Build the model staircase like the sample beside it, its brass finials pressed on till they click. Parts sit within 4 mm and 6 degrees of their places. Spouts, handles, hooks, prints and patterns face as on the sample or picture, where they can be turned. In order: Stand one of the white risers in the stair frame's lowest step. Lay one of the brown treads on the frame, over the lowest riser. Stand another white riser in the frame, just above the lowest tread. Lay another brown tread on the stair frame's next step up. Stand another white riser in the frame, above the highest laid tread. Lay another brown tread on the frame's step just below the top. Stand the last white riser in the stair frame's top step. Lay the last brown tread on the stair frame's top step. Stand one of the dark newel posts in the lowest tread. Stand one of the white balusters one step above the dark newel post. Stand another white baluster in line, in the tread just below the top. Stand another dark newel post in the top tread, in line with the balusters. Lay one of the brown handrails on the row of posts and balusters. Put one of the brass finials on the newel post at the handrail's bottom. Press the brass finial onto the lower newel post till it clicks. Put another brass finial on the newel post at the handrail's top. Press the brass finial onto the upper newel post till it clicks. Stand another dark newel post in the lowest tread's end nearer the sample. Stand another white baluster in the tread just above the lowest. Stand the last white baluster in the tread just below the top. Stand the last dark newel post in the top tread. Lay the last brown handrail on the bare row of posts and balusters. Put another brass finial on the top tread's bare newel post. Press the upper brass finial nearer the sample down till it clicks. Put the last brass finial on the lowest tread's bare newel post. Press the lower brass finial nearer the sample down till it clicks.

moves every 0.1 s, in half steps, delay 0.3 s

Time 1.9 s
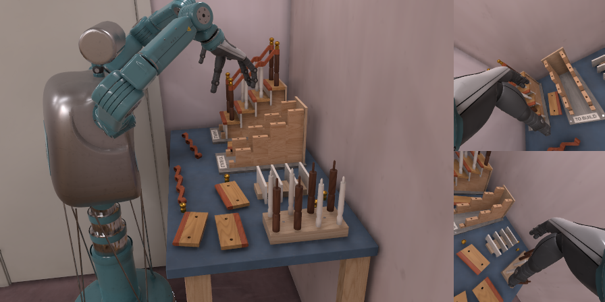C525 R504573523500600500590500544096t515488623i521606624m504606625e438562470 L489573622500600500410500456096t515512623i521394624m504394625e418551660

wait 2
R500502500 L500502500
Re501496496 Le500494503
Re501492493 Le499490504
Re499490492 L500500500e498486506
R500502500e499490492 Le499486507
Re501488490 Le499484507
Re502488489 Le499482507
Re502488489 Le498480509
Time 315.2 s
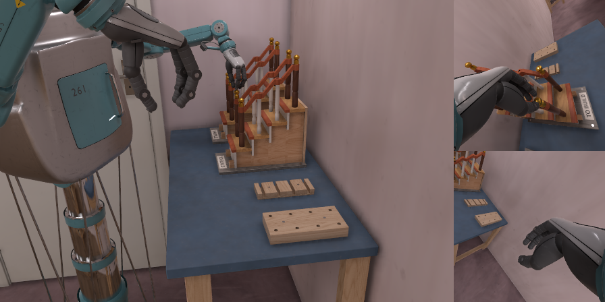C525 R479539386505600505591493541026t515527624i524567626m507567626e407536395 L508600625500600500438501578010t515466624i524442625m506441626e425562641

Lt500496500
Lt500496500
Lt500496500
Lt500497499i500503499m500502499
Lt500493497i499505498m499504497
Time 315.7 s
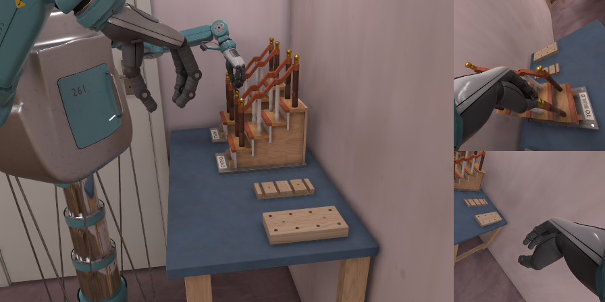C525 R479539386505600505591493541026t515527624i524567626m507567626e407536395 L508600625500600500438501578000t516461624i524448626m507449626e425562641

Lt500496498i499503499m500502498
Lt500497499
L500508500502500501500
L500516500
L497524503500500503500
L496530505
L495538506500500506500
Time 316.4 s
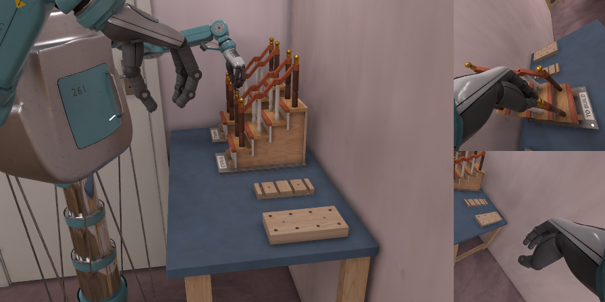C525 R479539386505600505591493541026t515527624i524567626m507567626e407536395 L508601625500600500438500578000t515459624i524450625m507450625e425562641

L493544508502500507500t501493498i500503499m499503500
L494544510
hold
L493542508
hold
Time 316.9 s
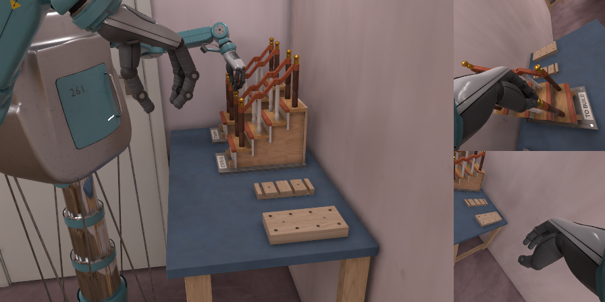C525 R478539385505600505591493541026t515527624i524567626m507567626e407536395 L508602624500600500438500578000t515461624i523451625m506454623e426562641

Li497506498
hold
hold
L496532505
L497524503500498503500t500496499i498505498
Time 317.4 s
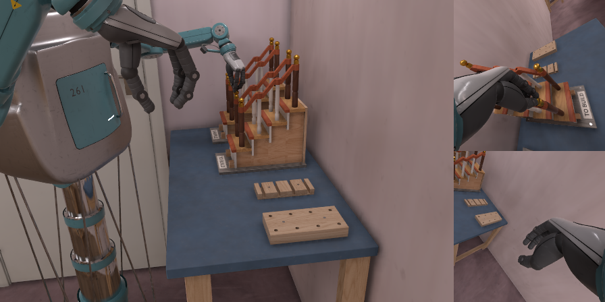C525 R478539385505600505591493541026t515527624i524567626m507567626e407537395 L507603625499600500438499578000t516458624i526448626m505455623e426562641

L500514503500500500500t500499499i499502499m500500501
L500502500501500498500t500501500i500499500m500499500
L501490498t500502500
L501480498t500502500i500498500m500498499
L501476498498500499500t499504500i500495500m500494500
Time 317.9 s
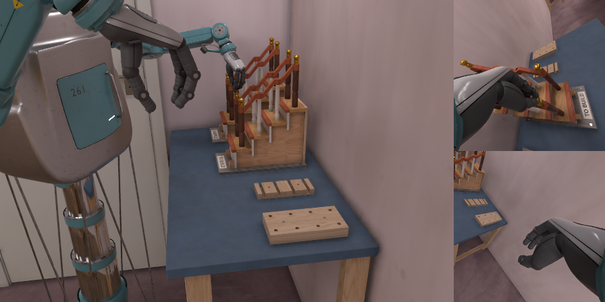C525 R479539385505600505591493541026t515527624i524567626m507567626e407537395 L508603625499600500438500578000t516458624i526447626m505455623e426562641

L498482499t499510500i500490499m500487501
L500490500t499513500i499485500m501482502
Li499490499m501486502
Lt500505501m501491502
hold
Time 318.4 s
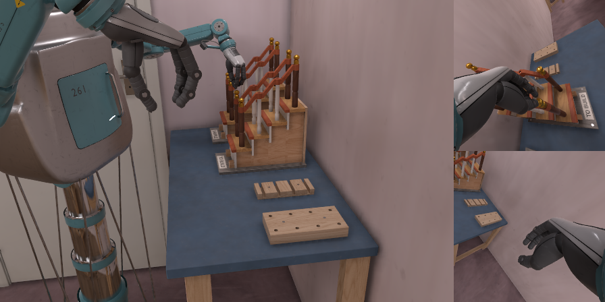C525 R479539386505600505591493541026t515527624i524567626m507567626e407536395 L508599624500600500438500578003t516464624i525443626m505448623e426562641

Li499500500
hold
hold
L498492499t500505499i500496500m500495499
L494484495t500510499i500490500m500489499
L479478485t500515500i500485500m500485500
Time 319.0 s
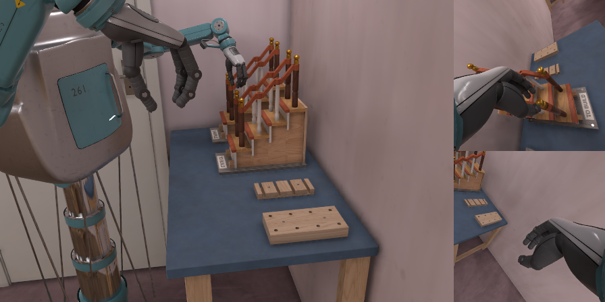C525 R479539386505600505591493541026t515527624i524567626m507567626e407536395 L508598624500600500438500578025t516473625i524433625m506434626e426562641

L461476474497500500500t500518500i500483500m500482500e469512502
L442474463t500519500i500482500m500482500
L432474457t500519500i500484500m500482500
L433480458i500488500
L443484464502500501500
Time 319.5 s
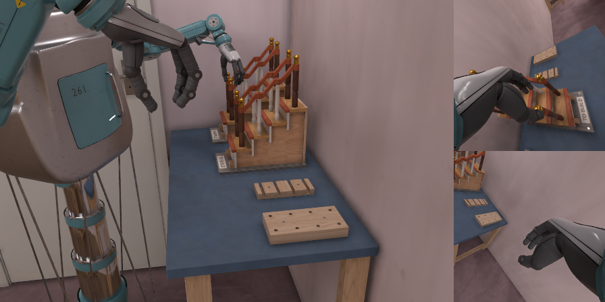C525 R479539386505600505591493541026t515527624i524567626m507567626e407536395 L502593620500600499438501578059t515490625i524416625m507416625e422563641

L461488474i500497500
L478492486
L490498494
L497500497
hold
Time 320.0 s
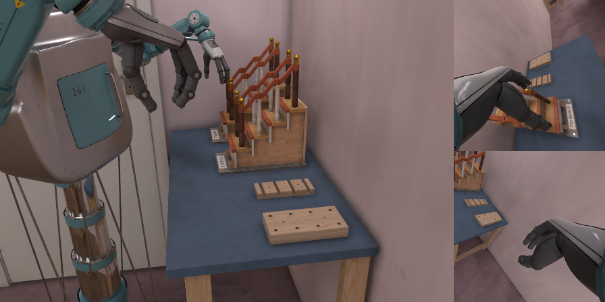C525 R479539386505600505591493541026t515527624i524567626m507567626e407536395 L488589611500600500437500578090t515506625i524401625m507401625e412570640

hold
Rt500497500i500503500m500503500
Rt500491500i500509500m500508500
Rt500486500i500514500m500513500
Rt500483500i500517500m500517500
Rt500482500i500518500m500518500
Rt500485500i500514500m500515500
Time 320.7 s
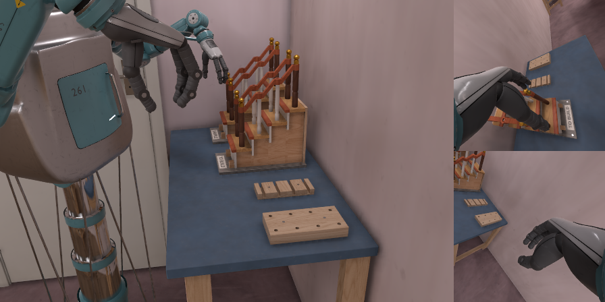C525 R479539386505600505591493541031t515524624i524570626m507570626e407536395 L487588611500600500437500578090t515506625i524400625m507401625e411570640

hold
hold
hold
hold
hold
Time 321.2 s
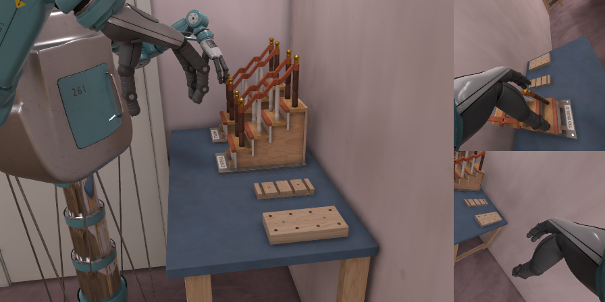C525 R479539386505600505591493541077t515501624i524593626m507593626e407536395 L487588611500600500437500578090t515506625i524400625m507401625e411570640

hold
hold
hold
R502500501
hold
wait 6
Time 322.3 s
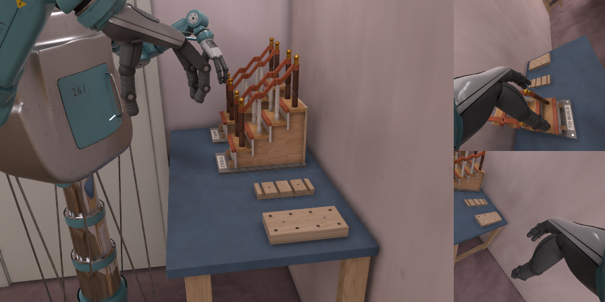C525 R479539386505600505591493541080t515499624i524594626m507594626e407536395 L487588611500600500437500578090t515506625i524400625m507401625e411570640

hold
hold
hold
hold
hold
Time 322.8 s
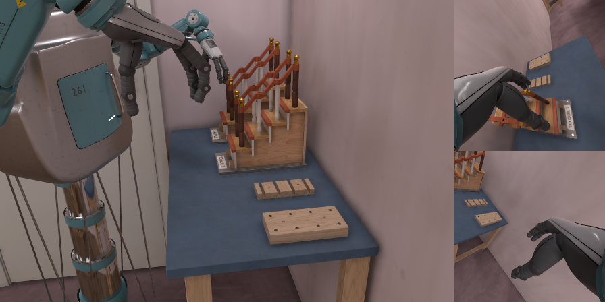C525 R479539386505600505591493541080t515499624i524594626m507594626e407536395 L487588611500600500437500578090t515506625i524400625m507401625e411570640

done
